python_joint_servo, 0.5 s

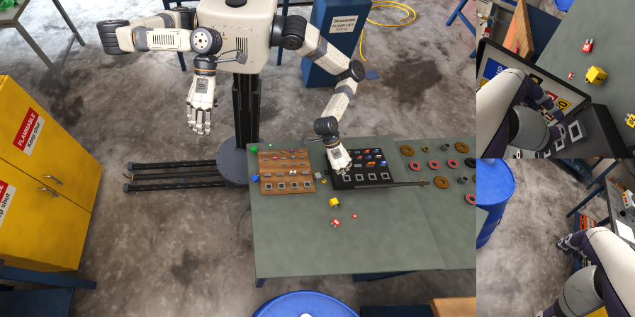R joints 113 18 -85 100 -103 94 -98, 521 19 1380, 0 0 -100, 100 0 0, 96, tips 15 -12 123, 21 106 124, 4 106 125, -13 107 122, -28 104 102. L joints -18 53 5 117 9 -75 37, 416 511 1014, -11 39 -91, -93 -36 -4, 0, tips 15 -37 124, 16 -55 125, 6 -43 74, -10 -40 66, -21 -39 59. Torso joints 892. Base. Camera 1008 240 2019, -48 -14 -86, -22 98 -4
right.servo_j([1.974, 0.309, -1.475, 1.753, -1.796, 1.633, -1.715])
right.gripper.move(0.096)
right.move_thumb(0.015, -0.012, 0.123)
right.move_index(0.021, 0.106, 0.124)
right.move_middle(0.004, 0.106, 0.125)
right.move_ring(-0.013, 0.107, 0.122)
right.move_little(-0.028, 0.104, 0.102)
left.servo_j([-0.317, 0.930, 0.080, 2.045, 0.158, -1.318, 0.649])
left.gripper.move(0.000)
left.move_thumb(0.015, -0.037, 0.124)
left.move_index(0.016, -0.055, 0.125)
left.move_middle(0.006, -0.043, 0.074)
left.move_ring(-0.010, -0.040, 0.066)
left.move_little(-0.021, -0.039, 0.059)
torso.move(0.892)
base.move(0.000, 0.000, 0.000)

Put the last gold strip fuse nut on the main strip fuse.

right.servo_j([1.975, 0.306, -1.475, 1.754, -1.795, 1.634, -1.712])
left.servo_j([0.150, 0.759, -0.313, 1.639, -0.115, -1.297, 0.433])
left.move_index(0.016, -0.056, 0.126)
left.move_middle(0.006, -0.044, 0.074)
